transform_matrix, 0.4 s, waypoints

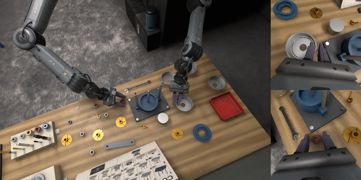R 555 -194 20, 24 59 -77, 92 -39 -1, 46. L 685 81 36, 56 -32 -77, -50 -87 0, 18. Base. Camera 884 -183 821, -42 9 -90, 36 93 -7
right matrix: 0.301 0.922 0.245 0.555 0.706 -0.388 0.592 -0.194 0.641 -0.005 -0.768 0.020; gripper: 0.046
left matrix: 0.664 -0.500 0.556 0.685 -0.383 -0.866 -0.322 0.081 0.643 0.001 -0.766 0.036; gripper: 0.018
base: 0.000 0.000 0.000

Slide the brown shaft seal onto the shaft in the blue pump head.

right matrix: 0.301 0.921 0.246 0.555 0.706 -0.388 0.592 -0.194 0.641 -0.004 -0.768 0.020; gripper: 0.006
left matrix: 0.663 -0.501 0.556 0.683 -0.383 -0.866 -0.323 0.081 0.643 0.001 -0.766 0.035; gripper: 0.000
